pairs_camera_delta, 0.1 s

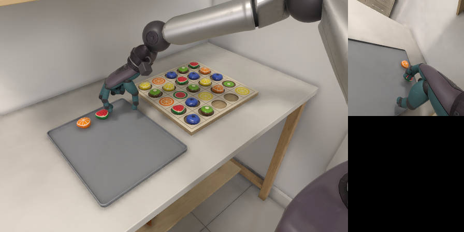R -156 -29 743, 0 78 62, -100 2 -3, 56, tips 15 11 124, 24 82 125, 7 82 125, -10 40 66, -21 39 59. Camera 1256, 0 -78 -62

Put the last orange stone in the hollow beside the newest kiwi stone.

position x=-69 y=+8 z=-7 rotation rx=-0.1 ry=-2.1 rz=-1.8 grip=+1 thumb thumb_x=+0 thumb_y=-1 thumb_z=+0 index index_x=+0 index_y=+0 index_z=+0 middle middle_x=+0 middle_y=+0 middle_z=+0 ring ring_x=+0 ring_y=+0 ring_z=+0 little little_x=+0 little_y=+0 little_z=+0
